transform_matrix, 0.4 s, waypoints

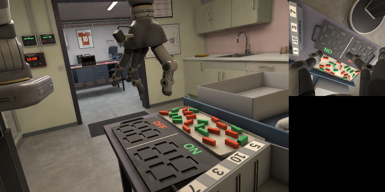R 517 -266 234, 0 0 -100, -55 84 0, 72, tips 0 -56 176, 30 125 157, 0 39 178, -30 125 157. Camera 398 -765 337, 19 95 -24, 97 -22 -11
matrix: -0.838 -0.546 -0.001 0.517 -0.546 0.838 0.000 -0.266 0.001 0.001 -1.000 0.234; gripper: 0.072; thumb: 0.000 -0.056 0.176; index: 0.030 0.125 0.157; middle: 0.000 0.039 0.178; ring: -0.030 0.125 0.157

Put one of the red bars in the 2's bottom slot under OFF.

matrix: -0.832 -0.555 -0.004 0.520 -0.555 0.832 -0.001 -0.265 0.004 0.001 -1.000 0.234; gripper: 0.037; thumb: 0.000 -0.039 0.176; middle: 0.000 0.019 0.178
